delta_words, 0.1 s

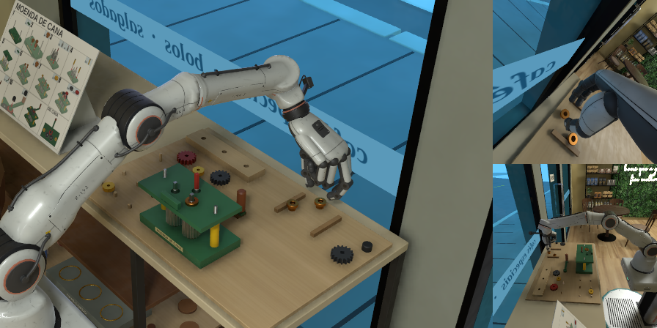R 238 1097 1508, 0 100 0, 82 0 -57, 43, tips 21 34 176, 34 98 178, 9 99 178, -14 57 94, -31 55 84. Base. Camera 1176, 3 57 82, 100 -5 0

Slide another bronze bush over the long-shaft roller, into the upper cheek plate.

R down 6 tipaway 0 close 1t500501500i500499500m500499500r500500500l501501499 B500500500
